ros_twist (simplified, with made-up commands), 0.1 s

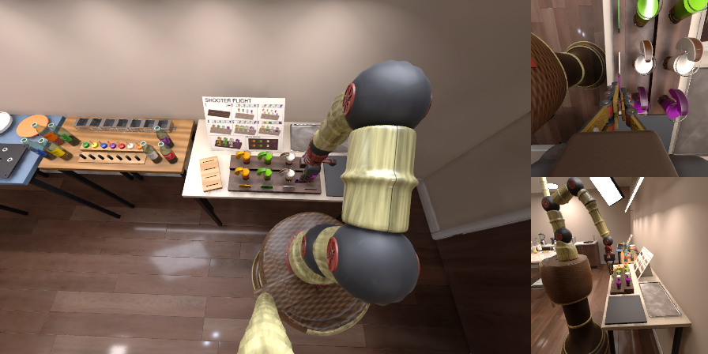R 354 -153 158, 3 6 -100, 93 -38 1, 2. Camera 32 167 1031, 41 -16 -90, -37 -93 0

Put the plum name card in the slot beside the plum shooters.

twist: {linear: {x: -0.086, y: -0.151, z: -0.122}, angular: {x: 0.00, y: 0.01, z: -0.05}}
gripper: {position: 0.000}
